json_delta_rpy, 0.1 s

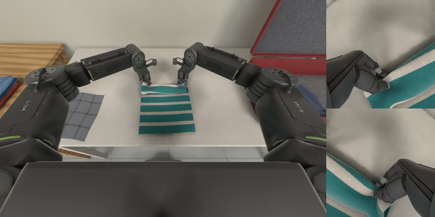R 574 -90 781, -47 15 -87, 88 5 -47, 5, tips 13 25 105, 14 42 105, 4 42 106, -11 39 103, -24 40 91. L 564 80 781, -45 -19 -87, -88 -5 47, 6, tips 13 -25 105, 18 -44 106, 3 -42 106, -10 -39 103, -23 -40 92. Base. Head 0 60. Camera 121 0 1285, 50 0 -87, 0 -100 0

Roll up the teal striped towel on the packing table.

{"right": {"grip": 0.00, "thumb": {"thumb_x": 0.4, "thumb_y": 1.1, "thumb_z": 0.5}}, "left": {"grip": 0.00}}
